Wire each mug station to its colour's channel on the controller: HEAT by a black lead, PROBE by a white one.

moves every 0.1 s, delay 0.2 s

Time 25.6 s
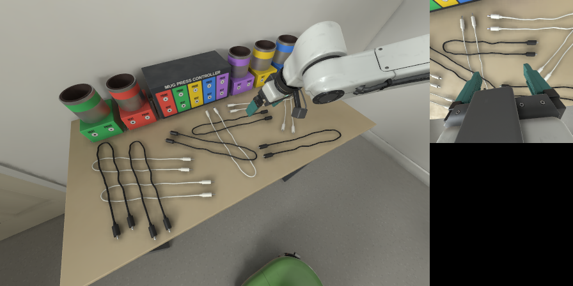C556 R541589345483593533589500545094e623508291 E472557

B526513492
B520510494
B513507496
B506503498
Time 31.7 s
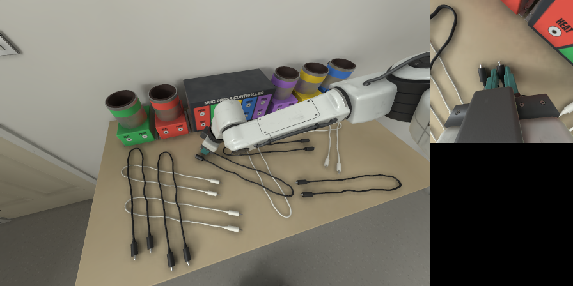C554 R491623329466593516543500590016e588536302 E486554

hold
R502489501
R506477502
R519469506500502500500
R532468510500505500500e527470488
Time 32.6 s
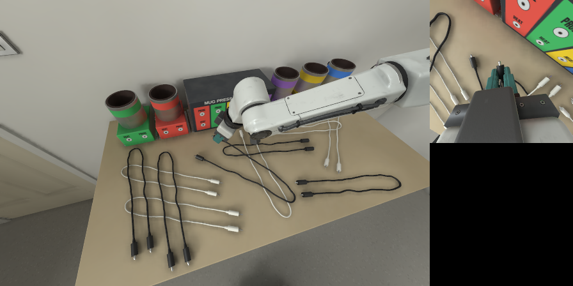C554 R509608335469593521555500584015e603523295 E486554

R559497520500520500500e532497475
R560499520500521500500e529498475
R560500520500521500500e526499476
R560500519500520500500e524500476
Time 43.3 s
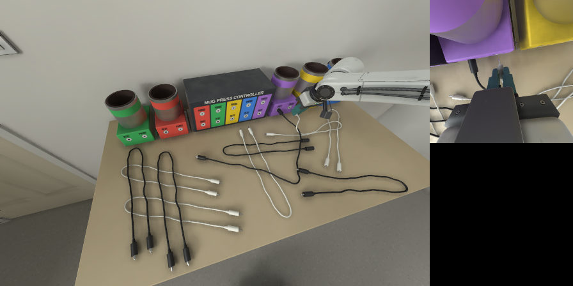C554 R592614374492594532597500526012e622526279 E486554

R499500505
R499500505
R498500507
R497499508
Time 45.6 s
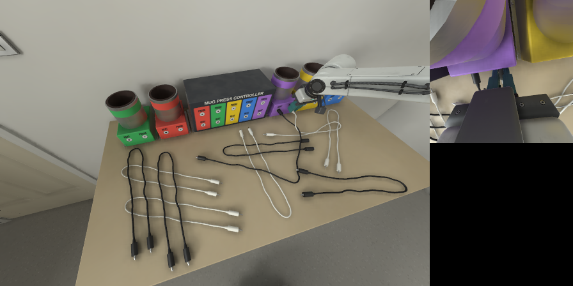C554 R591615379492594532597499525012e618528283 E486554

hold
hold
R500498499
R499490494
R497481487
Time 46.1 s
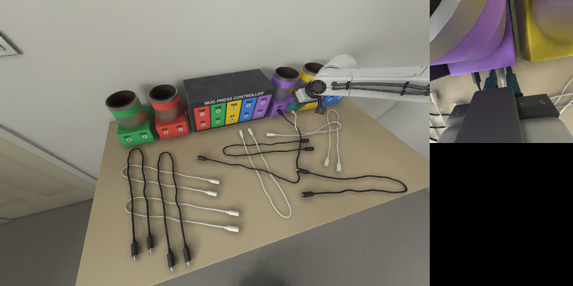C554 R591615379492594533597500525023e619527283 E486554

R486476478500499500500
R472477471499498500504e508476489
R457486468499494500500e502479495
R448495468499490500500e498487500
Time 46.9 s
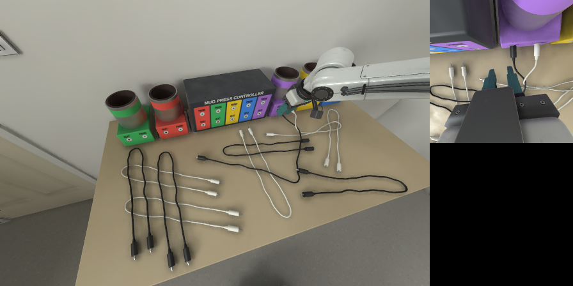C554 R566604360487595530591499542027e621515279 E486554

R444501470499479499500e485498514
R444501470499479499500e481500517
R445501470498479499500e479499518
R445501470498479500500e476499519
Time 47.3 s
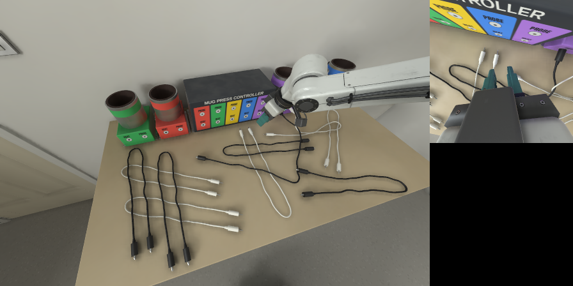C554 R542605347480595523575499567027e614515285 E486554

R445500470499480499500e473499520
R445500470499480499500e469501521
R444501470499481499500e465504522
R445502470499484499500e464506521
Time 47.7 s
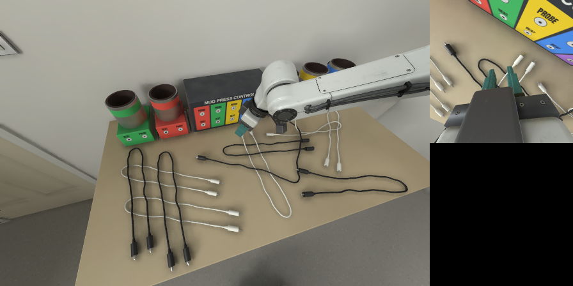C554 R519605335476596515552500586027e603515294 E486554

R448502471500489500500e462506519
R454503475500493500500
R466506481500496500500
R478509488500498500500
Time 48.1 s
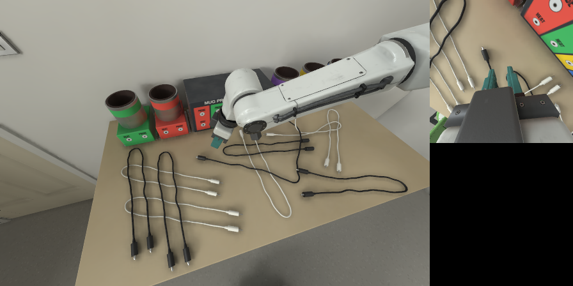C554 R496606323474596509533500594027e588517302 E486554

R489506494
hold
R500500500
hold
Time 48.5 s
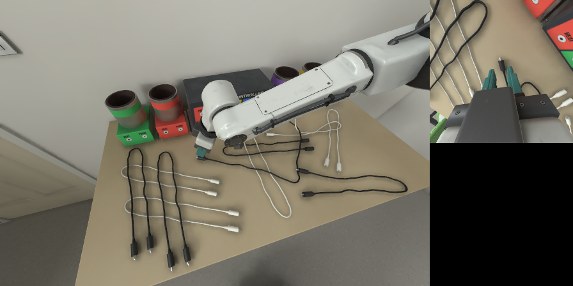C554 R488609319474596508530500595027e583520304 E486554

hold
hold
R500510501501497504500
R499520501502495507500
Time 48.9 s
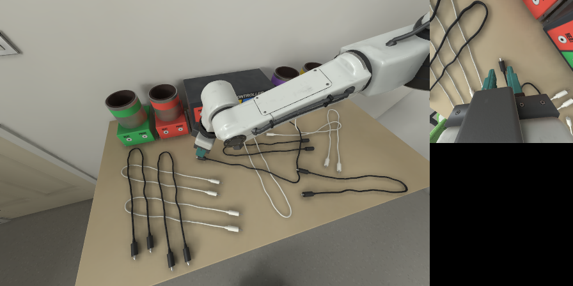C554 R488609319474596508531500595027e583521304 E486554

R499527501502494507500
R499526500502495506500e508525497
R500522500501497504500e504518498
R501516500
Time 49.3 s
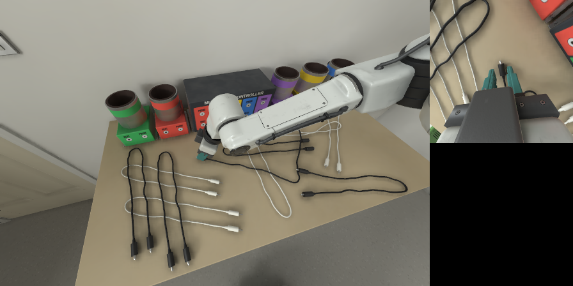C554 R488619319465593509523500597027e587531303 E486554

R501508500
hold
hold
R500499500500500500473
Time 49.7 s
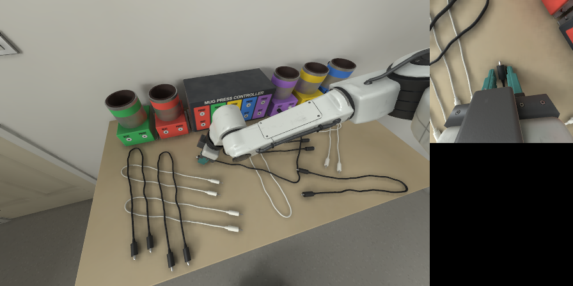C554 R488623319464593508522500597027e588534303 E486554

hold
hold
hold
hold
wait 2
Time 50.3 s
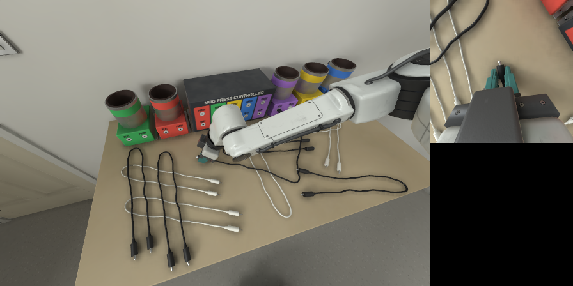C554 R488623319464593508522500597016e588534303 E486554

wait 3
R501488501
R505476502
R517468508500504500500
R530467514500509500500e526471488
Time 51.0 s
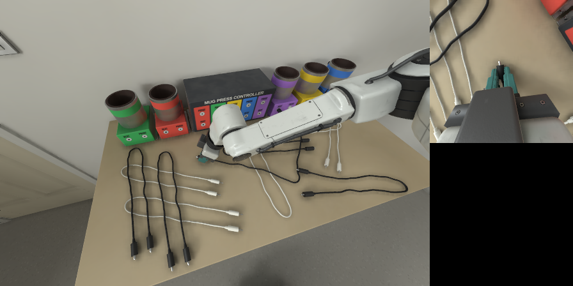C554 R488620320463593509523500597015e589531302 E486554

R543475520500516500500e536478482
R550485523500522500500e537488479
R553494525500526500500e538500477
R552496525500528500500e533503478
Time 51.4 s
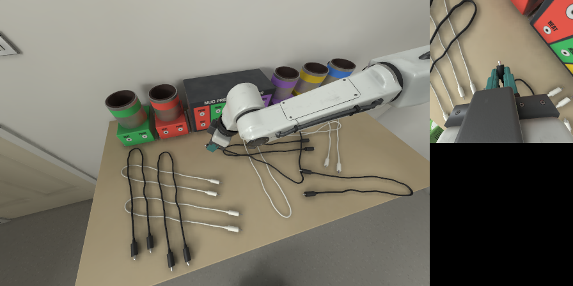C554 R505608327466593516543500590015e602522295 E486554

R552498525500528500500e530506478
R552499525500528500500e527503479
R552501525500529500500e522505481
R553501525500528500500e519506482
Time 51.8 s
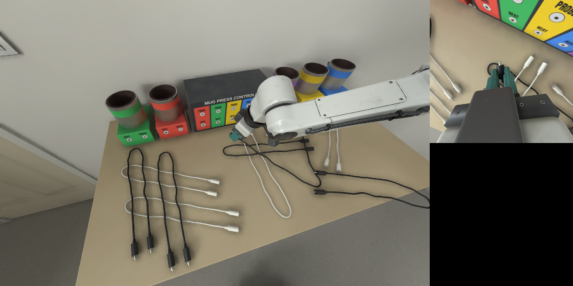C554 R524607336473593527571500570015e615524286 E486554

R553504526500526500500e516508484
R551506529500523499500e513508488
R538512535500517499500e501510500
R522516540501510500500e491512510
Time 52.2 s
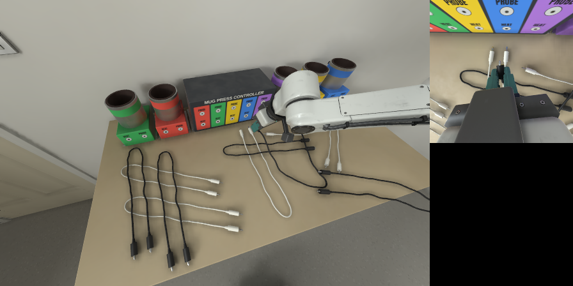C554 R546608347485593534593501537015e622527279 E486554

R507514535
R500511525
R497505513
hold
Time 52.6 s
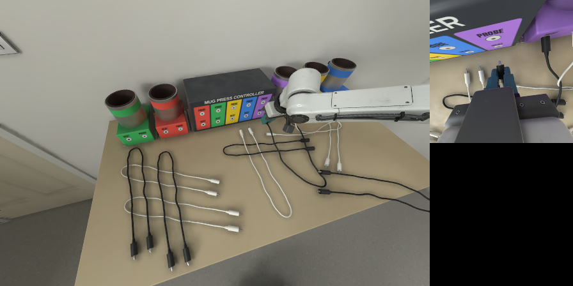C554 R555614361490593537597500525015e618531283 E486554

hold
R500499500
hold
R500500502
R499500504
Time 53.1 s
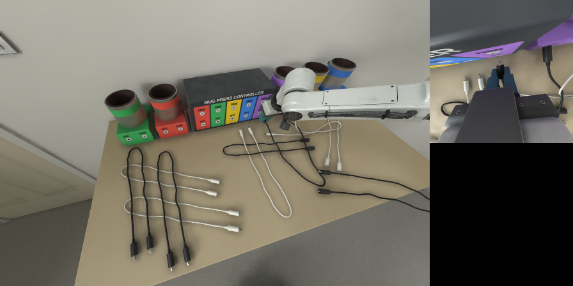C554 R554615364490592537597500526015e617531284 E486554

R498500505
R497499505
R498499505
R499499505
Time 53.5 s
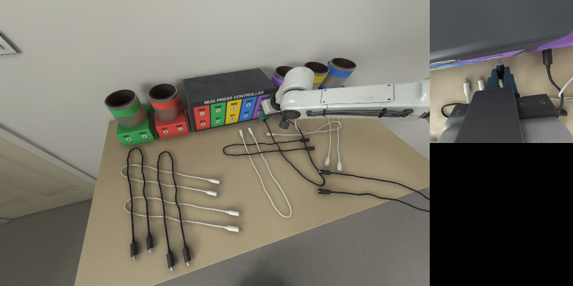C554 R554615366490592537597500526015e616531285 E486554

R499500506
R498500507
R497499508500500500500
R497499510
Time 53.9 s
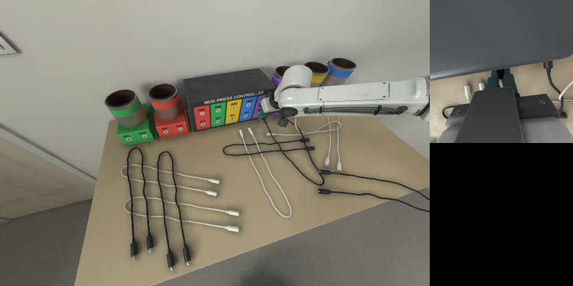C554 R553615367490593536597500526015e614532287 E486554

R497499512e492499507
R497499512502500500500
R497499511
hold
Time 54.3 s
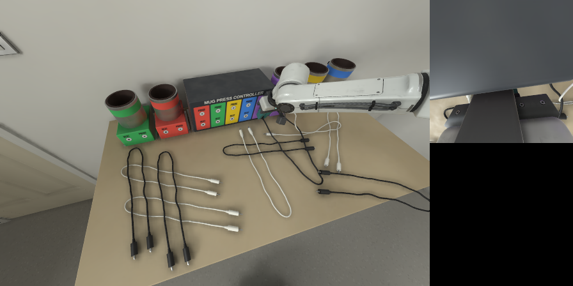C554 R553615369491594534597500526015e612531289 E486554

R497499511
hold
R498499509
R498499506
R499499504
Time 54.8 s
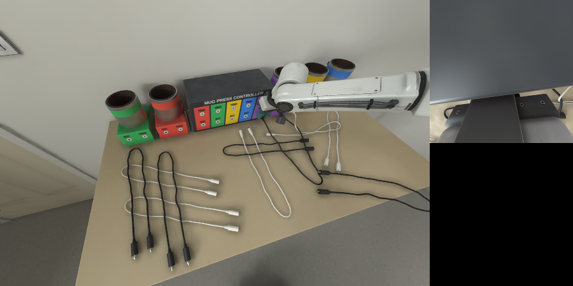C554 R553615369491594533597500526015e612531289 E486554

hold
hold
R499499502
R500499500502500501512
hold
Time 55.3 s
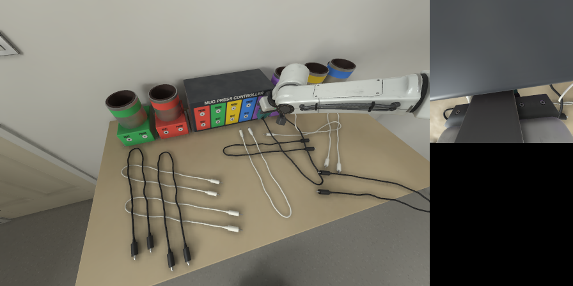C554 R553615369491593535597500525015e613532288 E486554

R500499499
hold
hold
hold
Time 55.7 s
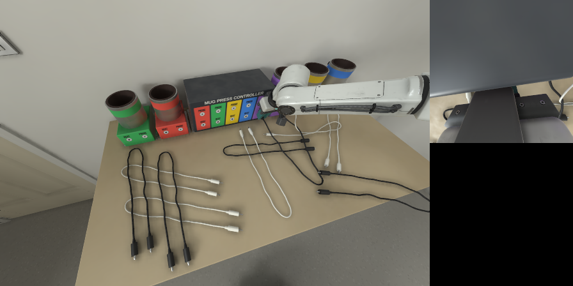C554 R553615369490593536597500526022e613532287 E486554

R500498499
R502490494
R503481489500499499500
R506477483500492499500
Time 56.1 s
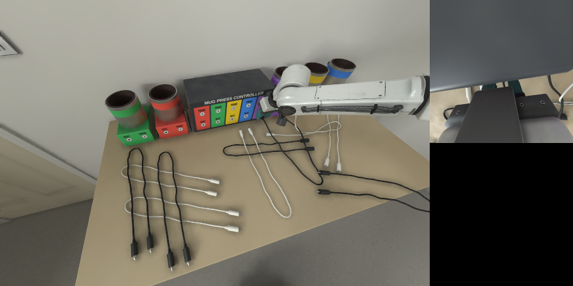C554 R553613367490593537597500526027e614531287 E486554

R508478480500483500496e516473484
R508485482499474500500e515476484
R507494485499469500500e511483487
R506500487500466500500
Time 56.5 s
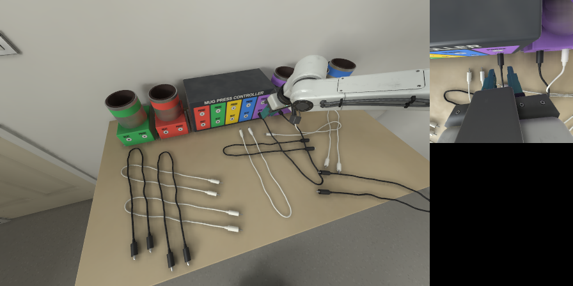C554 R556605361483593534589499546027e620522281 E486554

R507501487500466500500
R506501488500466500500
R506501488500466500500
R506502488500465500500
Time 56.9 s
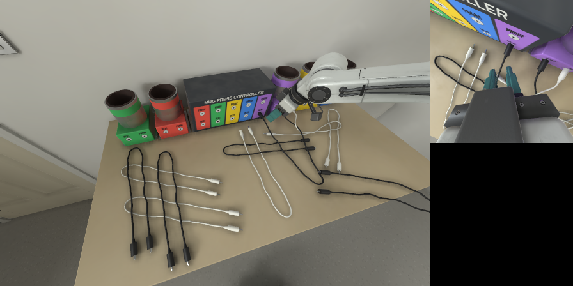C554 R559605355468593520552499585023e623520277 E486554

R506503487499466500500e501512500
R506507488499472500500e499511502
R505510490500480500500e499509502
R503509494500489500500
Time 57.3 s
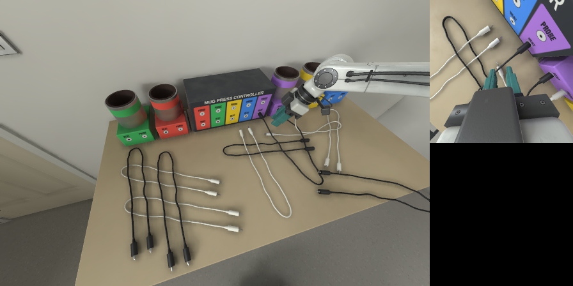C554 R561607350463593506515500599023e624525276 E486554

hold
hold
hold
R500509500
R500520500
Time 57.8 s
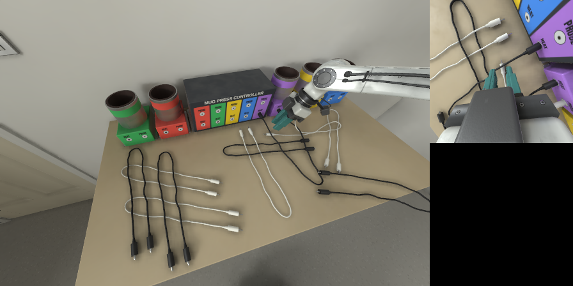C554 R562609349462593502506500600023e624527277 E486554

R500527500
R500526500
R500521500e496510504
R500515500e497506503
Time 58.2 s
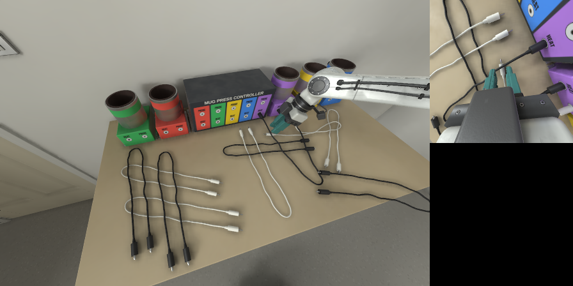C554 R562618349462593502505500600023e623533278 E486554

R500507500
R500503499
R500501499500500499500
R500501499500500499477
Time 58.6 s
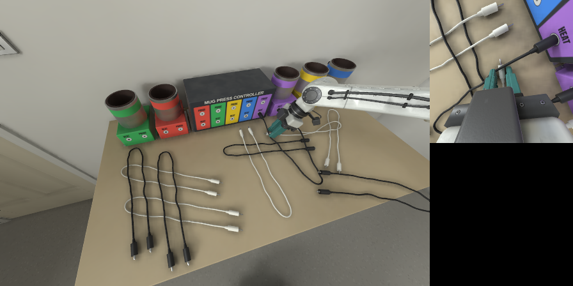C554 R562622349462592502506500600023e623535278 E486554

hold
hold
hold
hold
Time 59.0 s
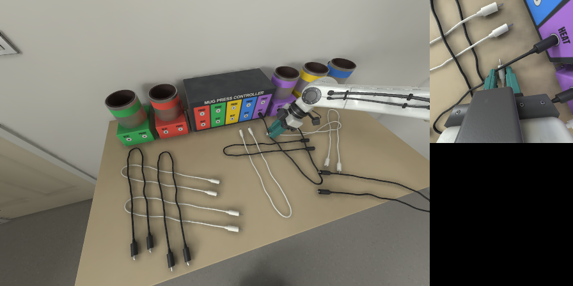C554 R562622349463593502506500600022e622534278 E486554

R500502499
hold
hold
R500491498
R501478495500501500500
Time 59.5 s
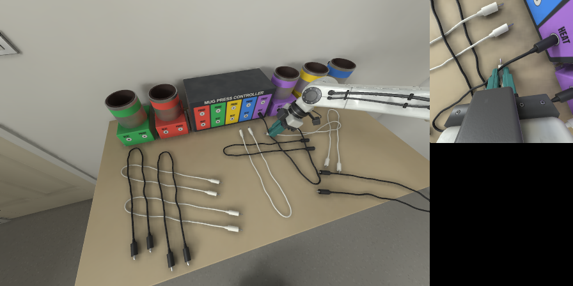C554 R562622349463593502506500600012e623534278 E486554

R503463489500506500500
R504455482500512500500e517464479
R505454475500520499500e519456472
R506458471500526499500e519455466
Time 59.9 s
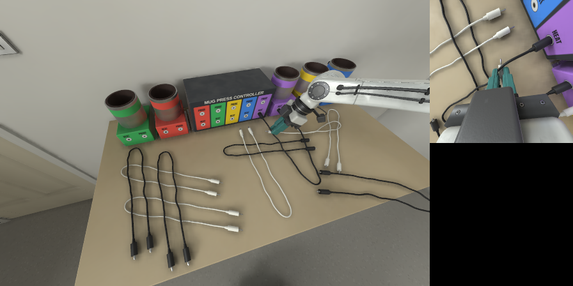C554 R562612346463593505512500599012e627525273 E486554

R506462469499529500500e515456465
R505463471499530500500
R502465480499531500500
R497470494499531500500e502484488
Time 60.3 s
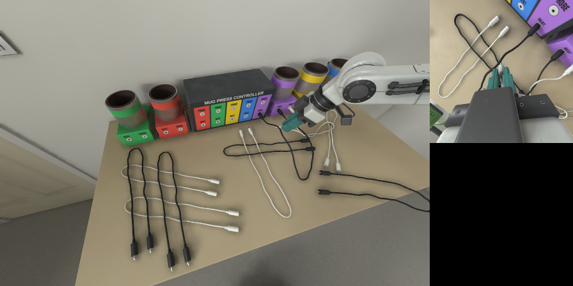C554 R565595334469593517547500588012e633507259 E486554

R492487515499531500500e496507511
R487504533499531499500e487519533
R485516544499531499500e479522544
R485519546500528499500e474521545
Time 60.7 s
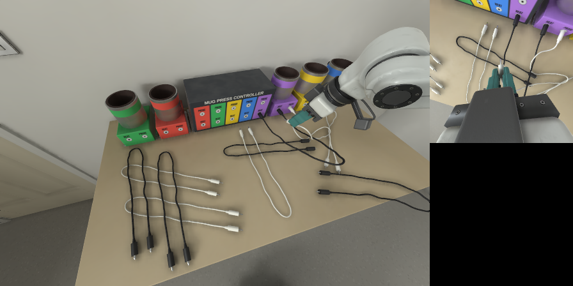C554 R563586335479594528580500560012e631506262 E486554

R486520546500521500500e473522541
R487519544500513500500e473521536
R489516536500506500500e477515527
R493512525
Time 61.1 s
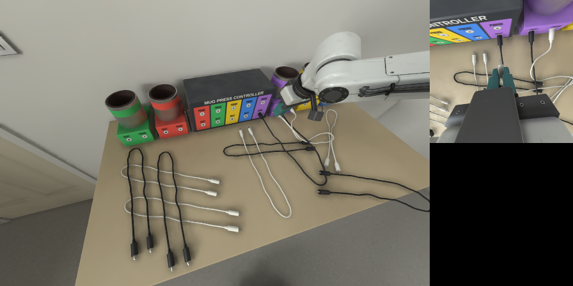C554 R557594354490594532596500528012e621515279 E486554

R497505513
R499501505
hold
R500500500
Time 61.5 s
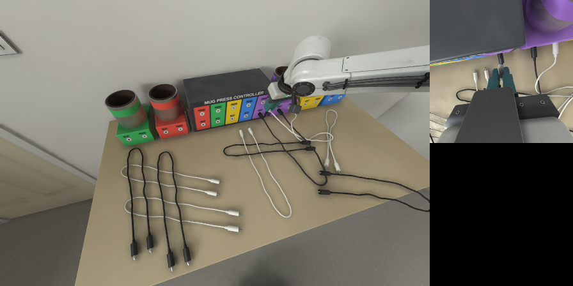C554 R554598363492594532597500525012e616517284 E486554

hold
R500500501
R499500504
R498500506
R498499505
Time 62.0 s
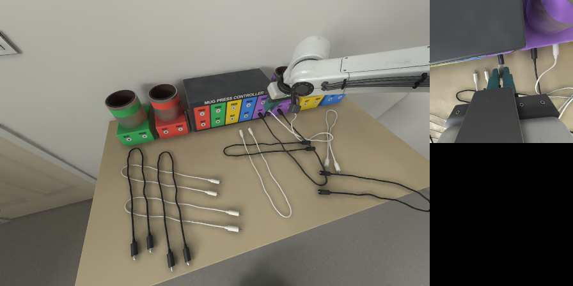C554 R554598364492594532597500526012e616518285 E486554

R499499505
R499499505
R498500506
R497499508
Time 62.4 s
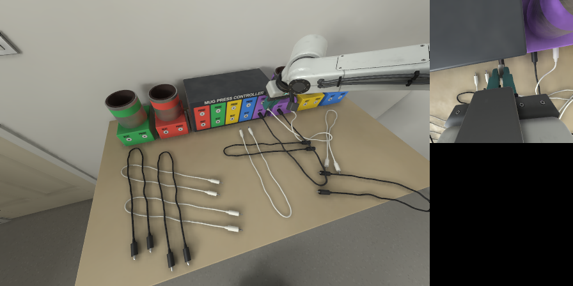C554 R554598366492594532597500525012e614518286 E486554

R497499512
R496499515
R495500517
R494501517
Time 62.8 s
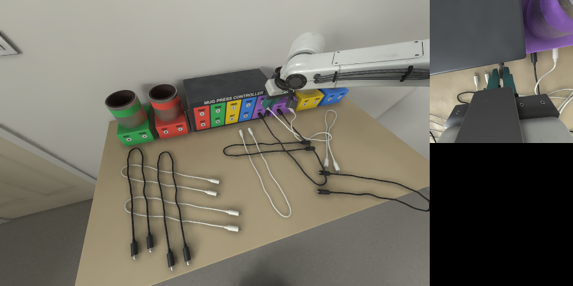C554 R554598367493595529597500525013e612518288 E486554

R494501514
R495501511
hold
hold
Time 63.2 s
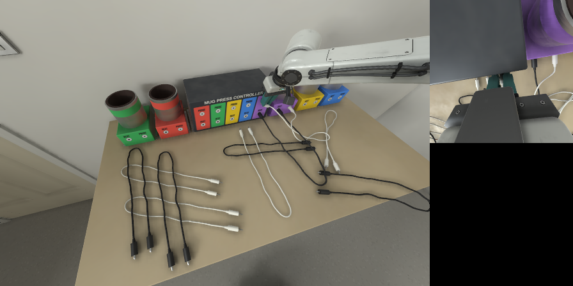C554 R553598370493595530597500525012e611519289 E486554

R498502506
R499502503
R499501501
R499501501
R499501501
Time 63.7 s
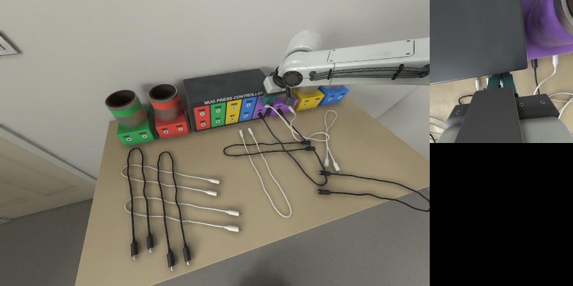C554 R553598370492595531597500526012e612519288 E486554

hold
hold
hold
R500500500
R500500499501500500510e501497499
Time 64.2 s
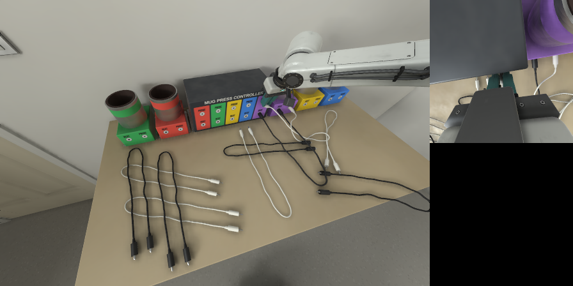C554 R553598370492595532597500525012e612520288 E486554

R500500499501500500507
hold
hold
R500500499
